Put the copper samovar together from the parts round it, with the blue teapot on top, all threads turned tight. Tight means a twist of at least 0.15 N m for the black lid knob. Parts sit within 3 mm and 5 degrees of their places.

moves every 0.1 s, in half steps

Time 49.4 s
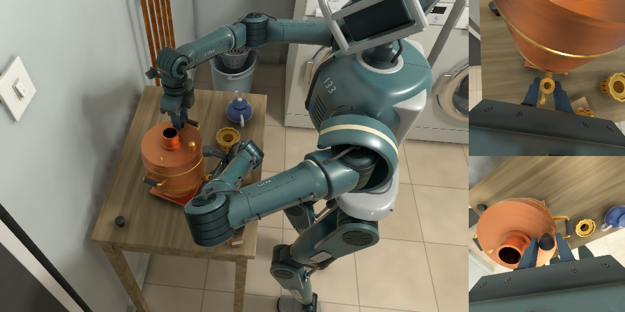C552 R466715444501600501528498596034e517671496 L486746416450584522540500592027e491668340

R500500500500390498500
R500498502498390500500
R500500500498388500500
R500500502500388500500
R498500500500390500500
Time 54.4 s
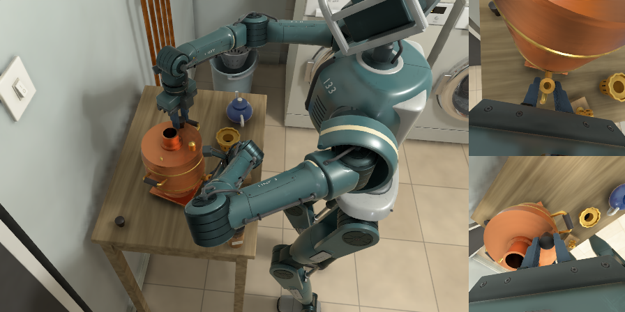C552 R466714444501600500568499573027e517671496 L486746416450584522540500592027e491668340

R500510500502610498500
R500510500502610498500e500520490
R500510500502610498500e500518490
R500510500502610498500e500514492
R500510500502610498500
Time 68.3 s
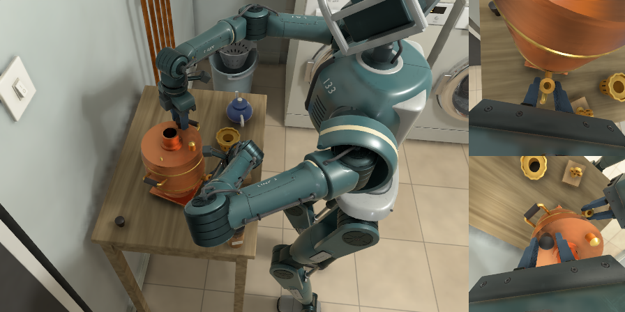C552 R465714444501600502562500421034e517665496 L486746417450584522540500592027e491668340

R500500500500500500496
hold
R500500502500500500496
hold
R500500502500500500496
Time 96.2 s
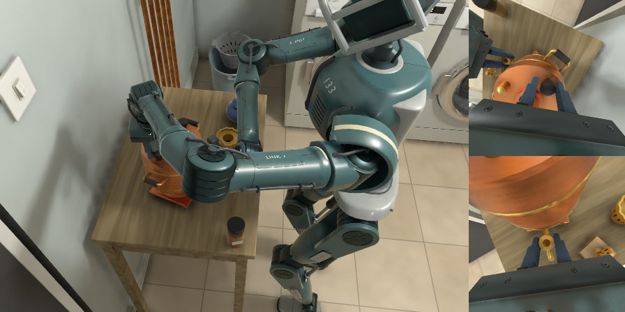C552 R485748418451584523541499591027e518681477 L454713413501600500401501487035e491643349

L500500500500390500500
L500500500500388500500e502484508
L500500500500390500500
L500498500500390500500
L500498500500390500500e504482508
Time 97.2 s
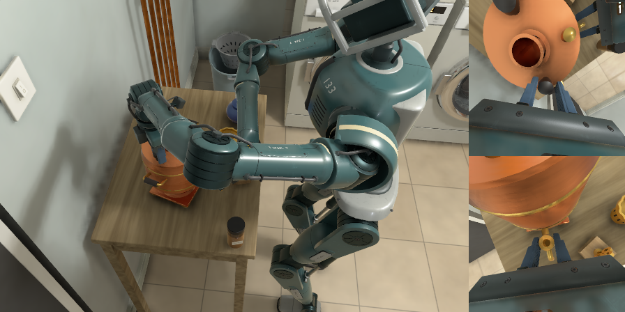C552 R485748418451584523541499591027e518681477 L454712413501600501559500419035e493637352

L500500500500388500500e500500500
L500500500500388500500
L500498498500390500500
L500498500500398500500
L500500500500436500500
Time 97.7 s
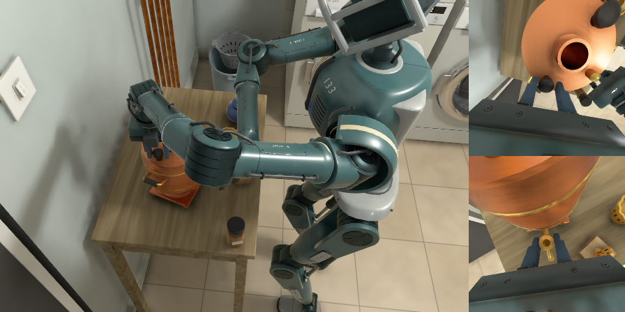C552 R485748418451584523541499591027e517681477 L454712413501600501600499507035e493636352

L500500500498476500500
L500500500
L500500500500500500496
hold
L500500500500502500496
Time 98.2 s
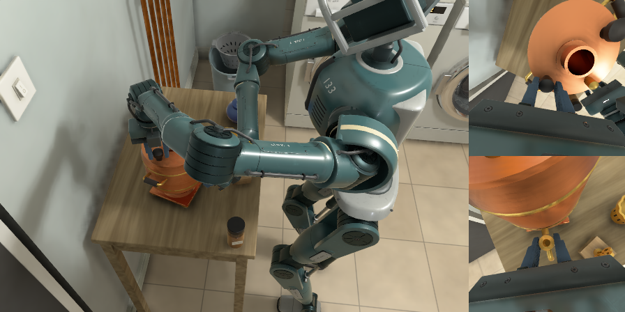C552 R485748418451584523541499591027e517681477 L454712413501600500598499518031e493635353

L500500500500502500496
L500500500500500500496
L500500502500500500496
hold
L500500500500500500496
L502500500500508500500
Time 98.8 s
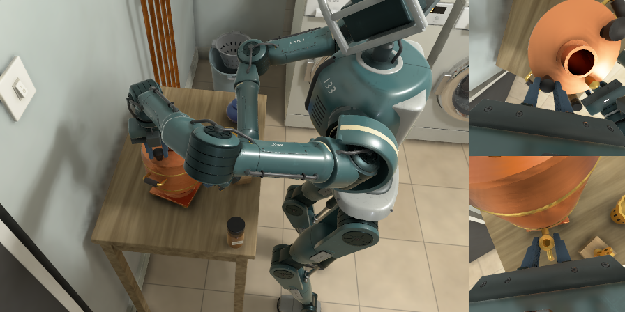C552 R485748418451584523541499591027e517681477 L454712413501600500598499517027e493635353

L502502500500546500500e500500498
L500504500500588500500
L502506500500608500500
L502506500500610500500e494520492
L504508500500610498500
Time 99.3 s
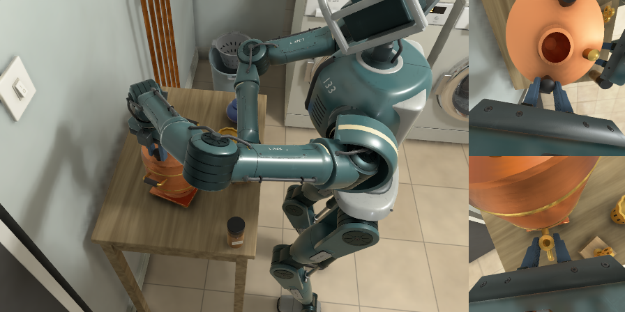C552 R485748418451584523541499591027e518681477 L453712413500600500584500446027e492638351

L504510500500612498500e496518494
L504510500500612498500e496516496
L504510500500612498500e496518494
L506510498500612498500e496518492
L506510498500612498500e496518494
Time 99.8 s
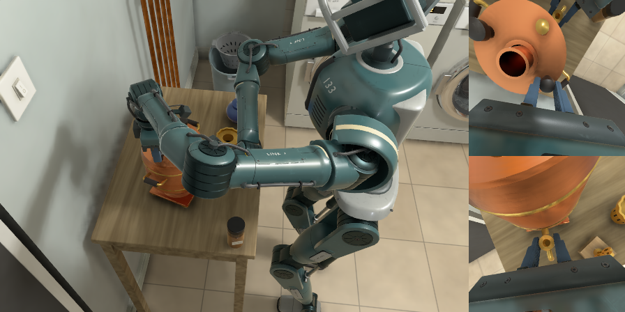C552 R485748418451584523541499591027e518681477 L453712413500600501497501400027e491642350

L506510496498612498500e498516492
L504510496498612498500e496516498
L504510496498612498500e496516498
L502510496498612498500e498516494
L502510494498612498500e498514496
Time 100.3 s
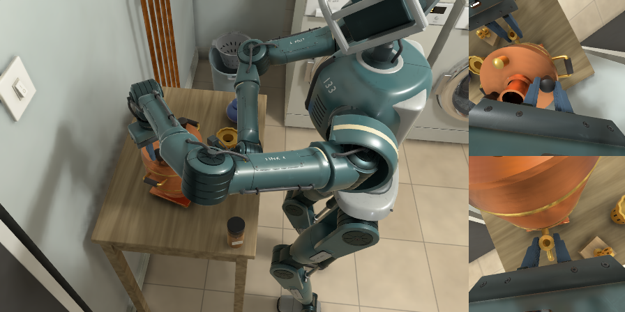C552 R485748418451584523541499591027e518681477 L454712414500600501412501452027e491646349

L500510494498612500500e498512496
L500510492498612500500e498512496
L498510492498612500500e498514496
L498510494498612500500e498514496
L496510494498612500500e498512498
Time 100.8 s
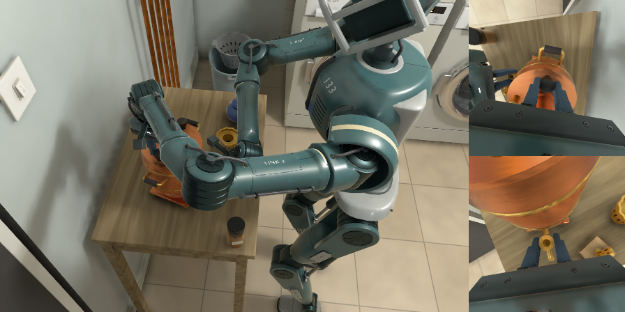C552 R485748418451584523541499591027e518681477 L454712413501600501414500552027e490648348

L496510494498610500500e498512498
L496510496500612500500e500512494
L496510496500612500500e498510500
L496510498500612502500e498512498
L496510498500610502500e498512498
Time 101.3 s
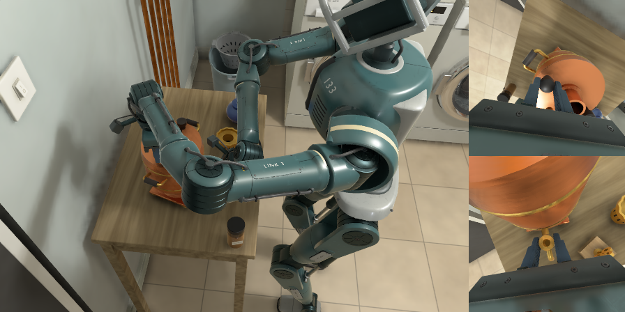C552 R485748418451584523541499591027e518681477 L454712413501600501500499600027e490651347

L498510498500612500500e498510500
L498510500500612500500e498512500
L498510500500604500500e498512500
L498510502500566500500
L500508502500524500500
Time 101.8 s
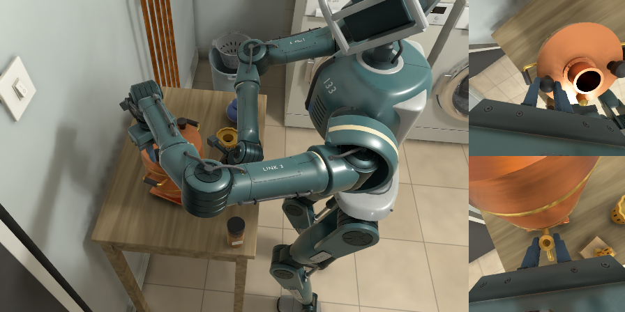C552 R485748418451584523541499591027e518681477 L454712412501600500578499562027e490652347

hold
hold
L500508500500500500510
L500508500500500500508
hold
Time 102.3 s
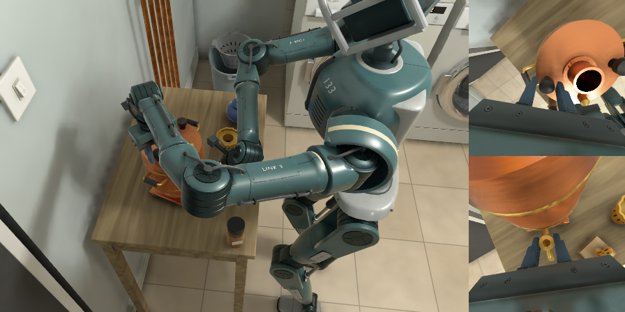C552 R485748418451584523541499591027e518681477 L454713413501600500579499561035e490653347

hold
L500500500500494500500
L500500500500454500500
L500500500500412500500e500492502
L500500500500394500500
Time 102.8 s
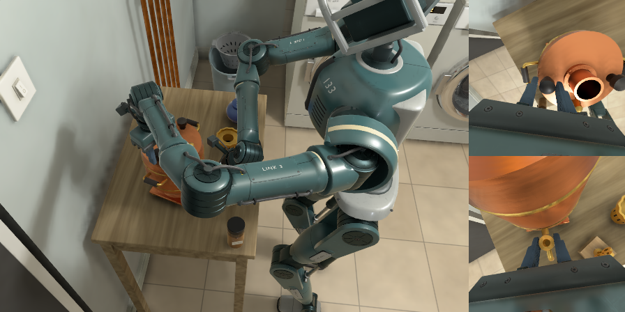C552 R485748418451584523541499591027e518681477 L454713413501600500555499583035e490652347

L500500500500390500500
L500500500500388500500e502488502
L498498500500388500500
L500498502500390500500
L500500502500390500500
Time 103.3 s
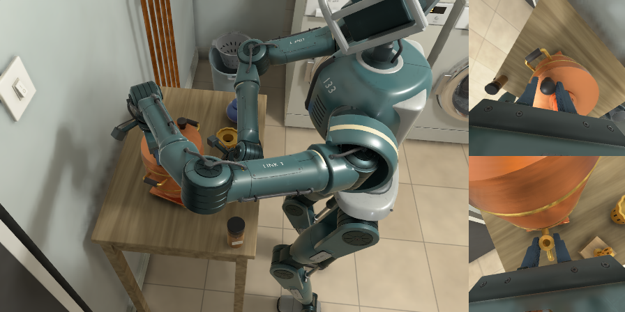C552 R485748418451584523541499591027e518681477 L454713413501600501456500590035e490650347

L500500500498390500500e502486504
L500500500498390500500
L500498500500390500500
L500500500500388500500e502490502
L500498500500388500500
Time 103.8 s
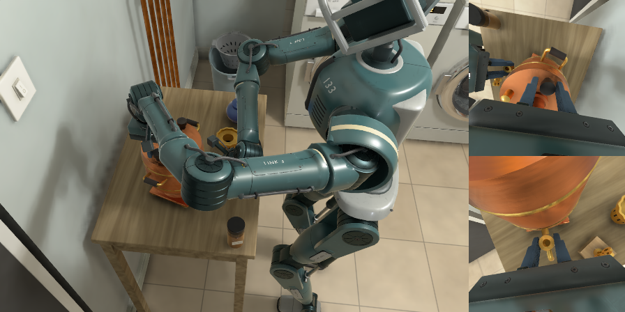C552 R485748418451584523541499591027e518681477 L454713413501600500400501508035e490648348

L500498502500390500500
L500500500500390500500e502488504
L498500500500388500500
L498498500500390500500e502484506
L500500500500390500500
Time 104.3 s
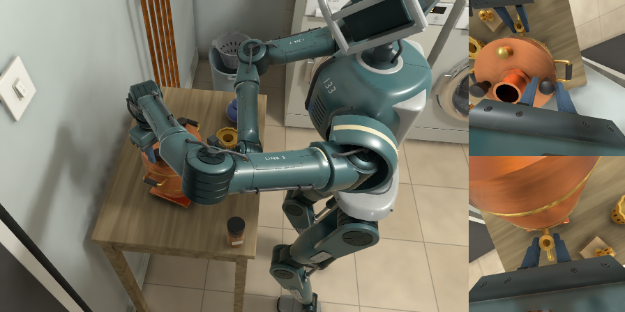C552 R485748418451584523541499591027e518681477 L453713413501600501442501419035e491644349

L500500502500388500500
L500500502500390500500e502488506
L500500500500390500500
L500498500500390500500e504484506
L500500500500390500500
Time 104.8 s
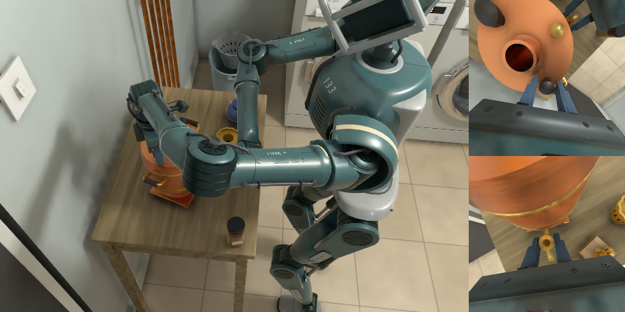C552 R485748418451584523541499591027e518681477 L454713413501600501541500409035e491641351

L500500500500390500500e504482508
L500498500500390500500
L500498500500388500500
L498500500500390500500e504482510
L498500500500396500500
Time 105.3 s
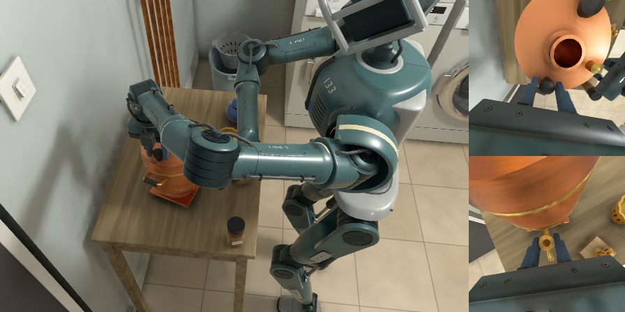C552 R485748418451584523541499591027e518681477 L453713413501600501599499488035e492637353

L500500500500434500500
hold
hold
L500500500498500500496
hold
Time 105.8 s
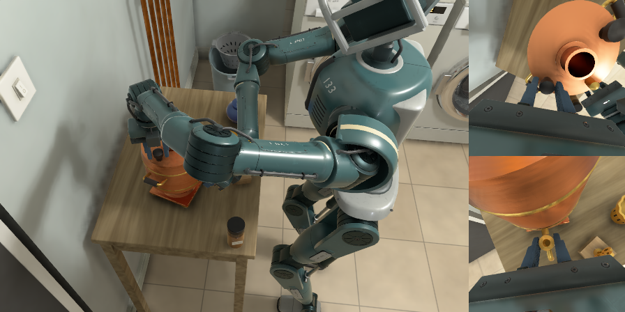C552 R485748418451584523541499591027e518681477 L453713413501600500598499518031e493635354

L500500500500500500496
hold
L500500500500500500496
hold
L500500500500508500496
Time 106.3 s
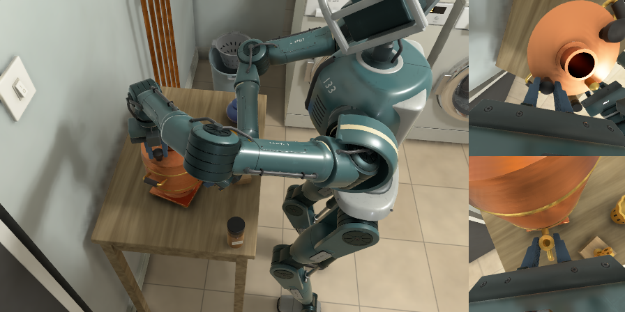C552 R485748418451584523541499591027e518681477 L453713414501600500598499518027e493635354

L500502500500546500500
L500502500500588500500e498512492
L500504500500608500500
L500506500500610500500
L500508498500610500500e496516490
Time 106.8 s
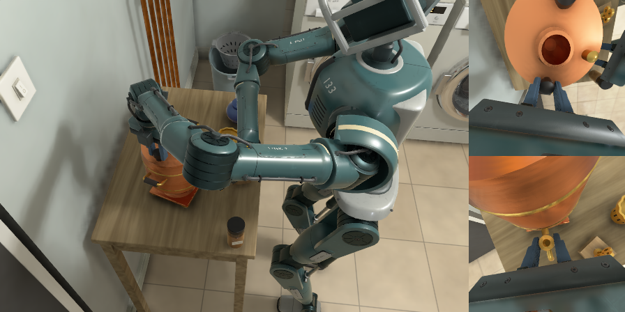C552 R485748418451584523541499591027e518681477 L454713413500600500584500446027e492639352

L502508498500610500500e496514494
L502510500500610498500e496518494
L502510500500612498500e496518494
L502510500500610498500e496516496
L502510500500610498500e498514494
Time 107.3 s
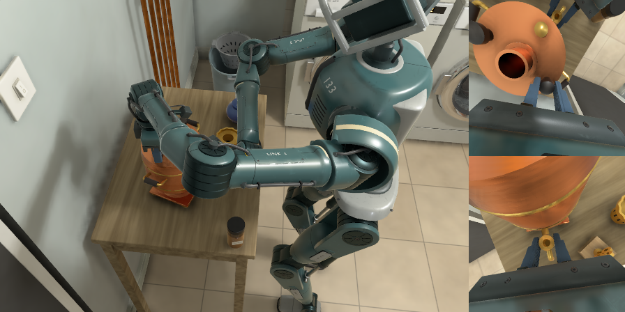C552 R485748418451584523541499591027e518681477 L454713413500600500496500400027e491642350

L502510500500612498500
L504510500500612498500
L504510500500610498500e496516498
L504510500500610498500e498510498
L504510500500610498500e496514500
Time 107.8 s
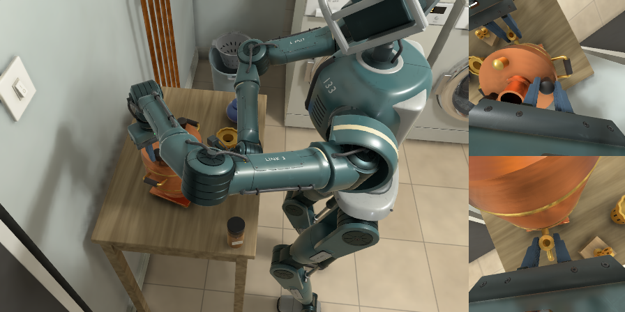C552 R485748418451584523541499591027e518681477 L454713413500600501412500452027e491645349

L504510500498612498500e496516500
L504510500498612498500e498514498
L506510500500612500500e498510498
L506510500500610500500
L504510500498610500500
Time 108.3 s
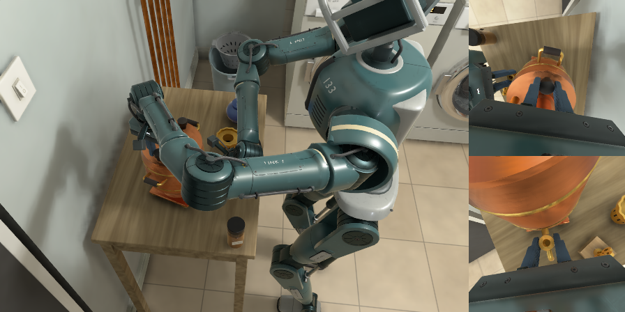C552 R485748418451584523541499591027e518681477 L454713413500600501414500552027e490648348

L504508500498610498500
L504508498500610498500e498510498
L506508498500612498500e500506496
L506508498498612498500e500506498
L504508498498612498500e498508502
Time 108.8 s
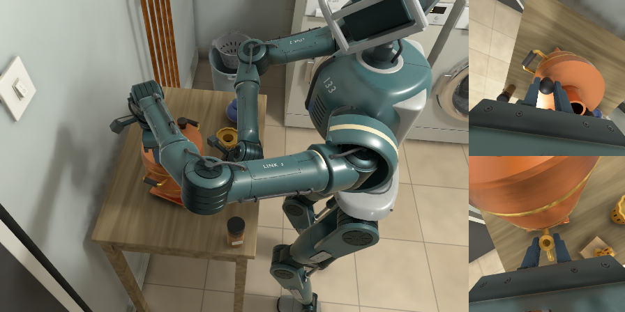C552 R485748418451584523541499591027e518681477 L454713413500600501501499600027e490651347

L504508498498610498500e498512500
L504508498498612500500e498510500
L504508498498602500500e500510496
L504508496498564498500e500506498
L504508496498522498500
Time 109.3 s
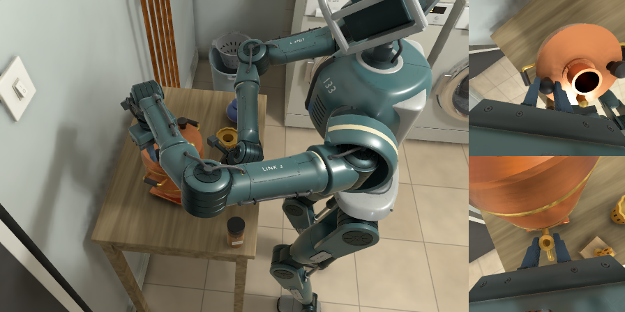C552 R485748418451584523541499591027e518681477 L454713413500600501579499562027e490652347

hold
hold
L504508496498500498510
L504508496498500498508
hold
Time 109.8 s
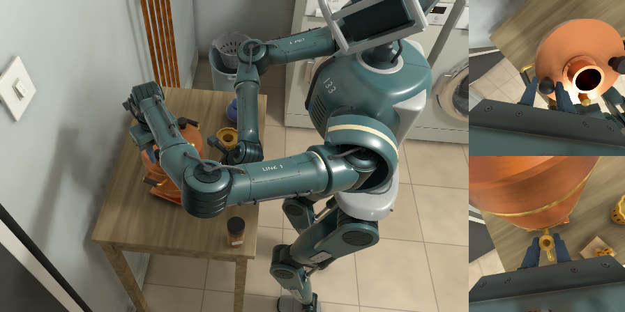C552 R485748418451584523541499591027e518681477 L455714413501600500580499560035e490653347

hold
L500500502500474500500
L500500502500430500500
L500500500500400502500e502492498
L500500500500390502500
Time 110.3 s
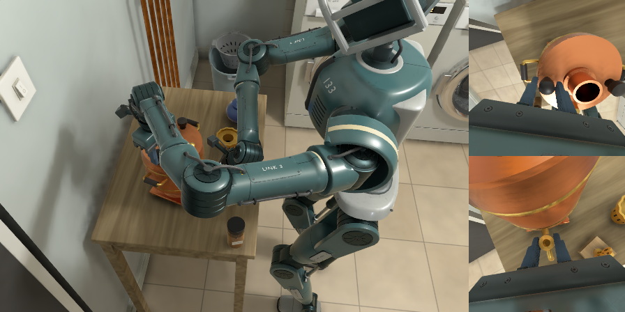C552 R485748418451584523541499591027e518681477 L455714413501600500547499589035e490652347

L500498500500390500500
L500498500500388500500e502490500
L500498500500388500500
L500498500500390500500e502488502
L500500500500390500500
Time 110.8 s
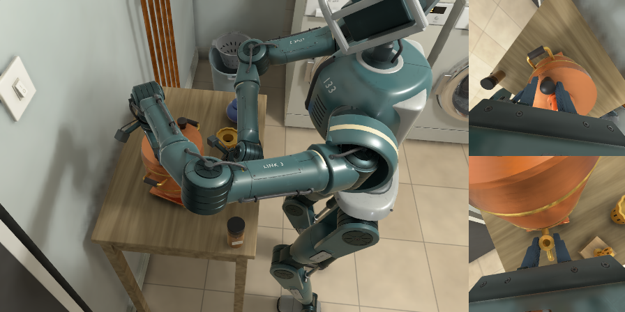C552 R485748418451584523541499591027e518681477 L455713413501600500448500585035e490650347

L498500500500390500500e502488502
L500500500500390500500
L500500500500390500500
L500500502500390500500e502488504
L500498502500390500500
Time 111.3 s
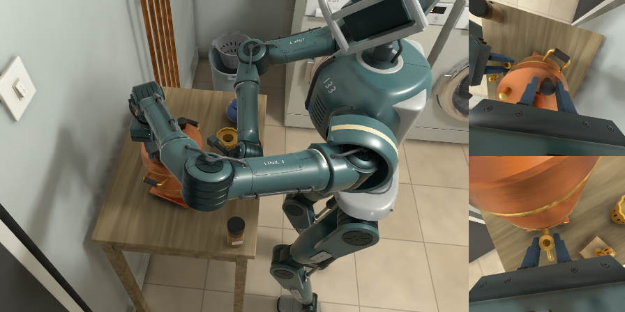C552 R485748418451584523541499591027e518681477 L454713413501600501400501498035e490647348

L500498500500390500500
L500500498500390500500e502488504
L498500500500388500500
L498498502500388500500
L500500500500390500500e502486504
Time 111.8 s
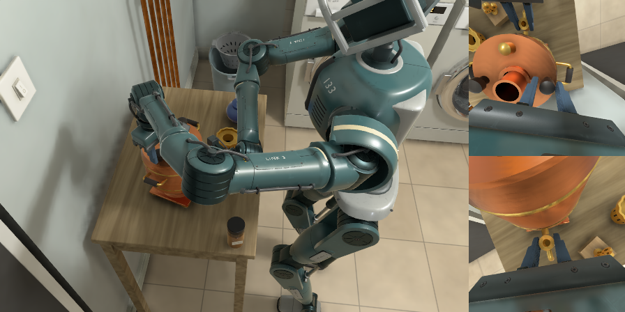C552 R485748418451584523541499591027e518681477 L454713413501600500451501413035e491645349

L500500500500390500500
L500498500500390500500e504484504
L500500500500390500500
L500498500500388500500e504484506
L498500500500388500500
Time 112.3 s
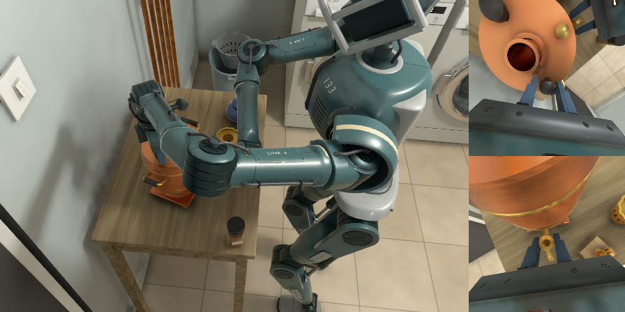C552 R485748418451584523541499591027e518681477 L454713413501600500550500413035e492641351

L498500500500388500500
L500500500500390500500e504482508
L500498500500390500500
L500498500500390502500
L500500498500412500500e504486506
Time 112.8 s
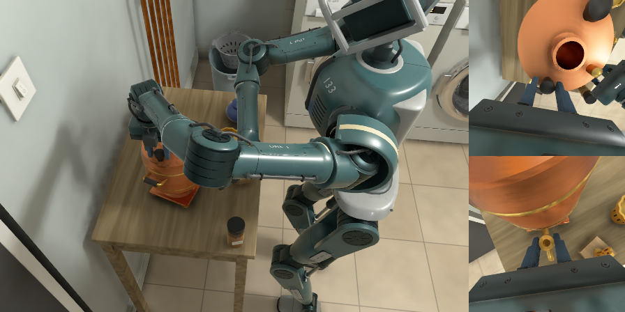C552 R485748418451584523541499591027e518681477 L454713413501600500600499499035e493637352

L500500500500458500500
hold
L500500500500500500500
L500500500500500500496
hold
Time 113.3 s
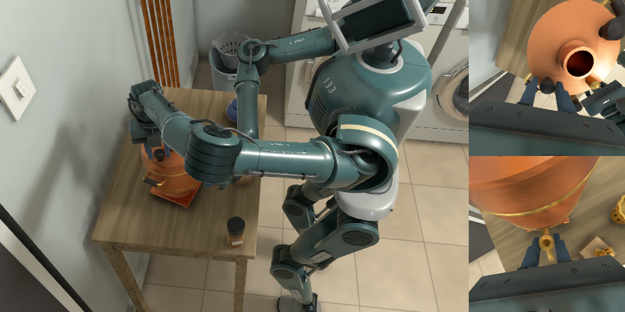C552 R485748418451584523541499591027e518681477 L454713413501600501598499518031e493635353

L500500500500500500496
hold
L500500500500500500496
hold
hold
hold
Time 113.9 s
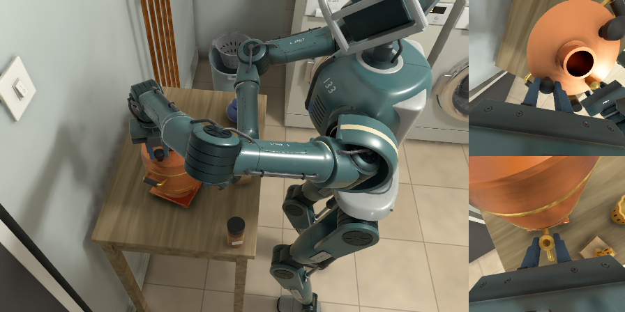C552 R485748418451584523541499591027e518681477 L454713413501600500598499518027e493635353

L500502500500526500500
L500502500500570500500
L500504500500600500500e496516492
L500506500500608500500
L500508500500610500500
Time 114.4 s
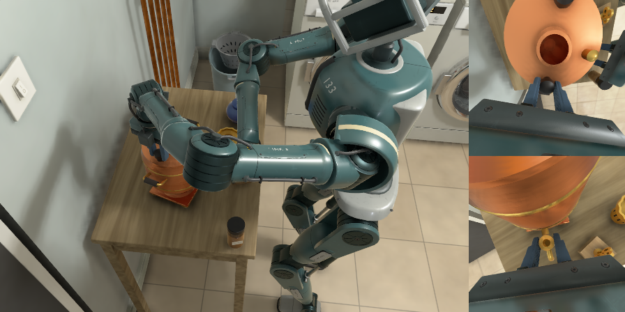C552 R485748418451584523541499591027e518681477 L454713413500600500584500446027e492638351

L500510500500612500500e496514496
L500510500500612500500
L500510500500612500500
L500510500500612500500
L500510500500610500500e496516498
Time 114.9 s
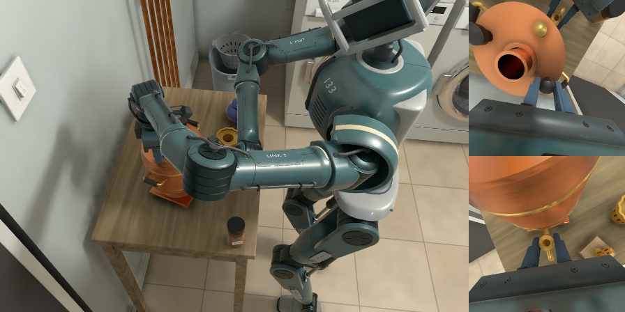C552 R485748418451584523541499591027e518681477 L454713413500600501496501400027e491643350

L500510500500612500500e496512500
L500510500500612500500e496514498
L500510500500610500500e496516498
L500510502500610500500e496516500
L500510502500612500500e496514500
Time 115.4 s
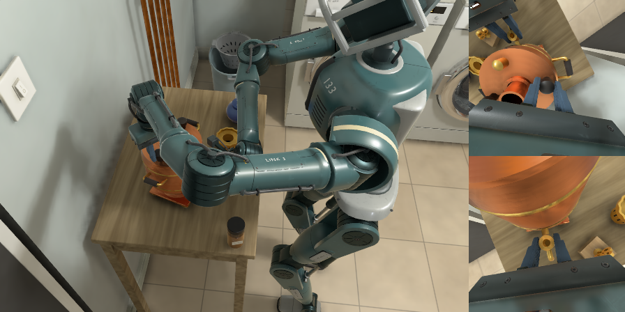C552 R485748418451584523541499591027e518681477 L454713413500600501412501452027e491646349

L500510502500614500500e496514500
L500510500500612500500e496514500
L500510500500612500500e498514496
L500510500500612500500e496514500
L500510500500612500500e498512498
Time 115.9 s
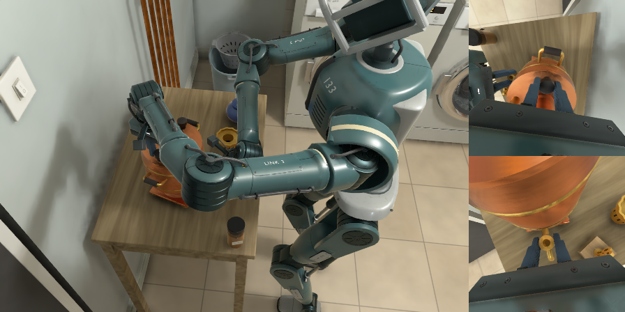C552 R485748418451584523541499591027e518681477 L454713413500600501414500552027e490648348

L500510500500610500500e498510500
L500510500500610500500
L500510500500612500500
L500510500500612500500e498512498
L500510500500612500500e498508500
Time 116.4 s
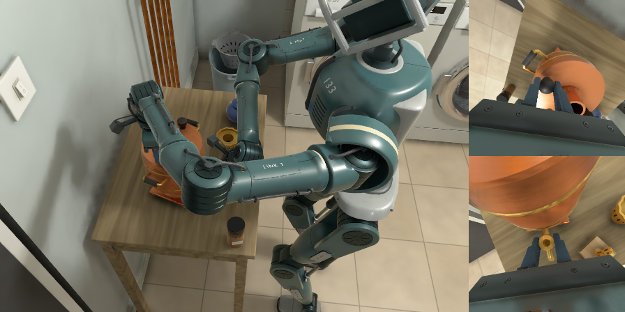C552 R485748418451584523541499591027e518681477 L454713413501600501500499600027e490651348

L500510500500612500500e498506502
L500510500500612500500
L500510500500612500500
L500510500500588500500
L500510500500544500500
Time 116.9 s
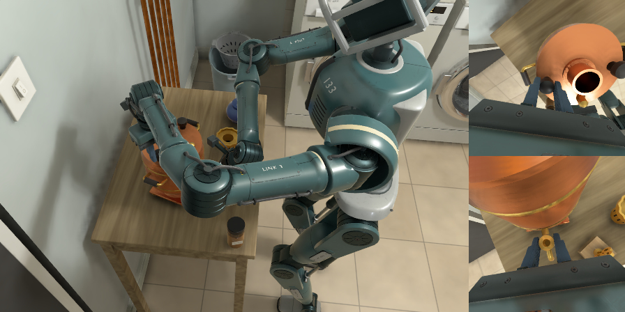C552 R485748418451584523541499591027e518681477 L454713413501600500579499562027e490653347

hold
hold
L500510500500500500510
L500510500500500500508
hold
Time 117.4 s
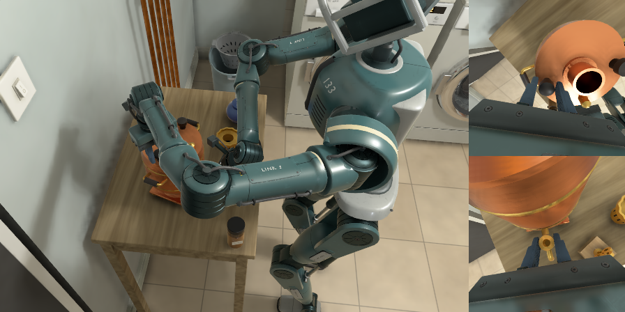C552 R485748418451584523541499591027e518681477 L454714413501600500580499560035e489654347

hold
L500498500500492500500
L500498500500452500500e502490500
L500498500500412500500
L500500500500394500500
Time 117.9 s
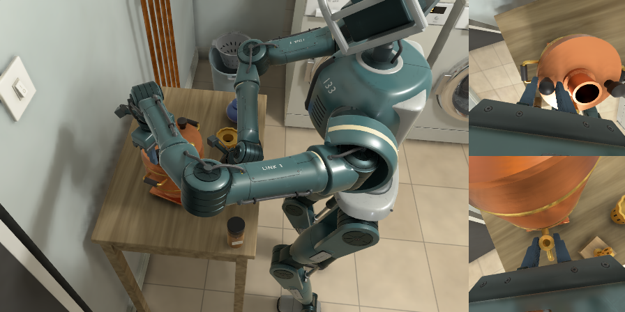C552 R485748418451584523541499591027e517681477 L454714413501600500547499588035e490653347

L500500500500390500500e500488504
L500500500500388500500
L500498500500388500500
L502502500500390500500e500496502
L500500500500390500500
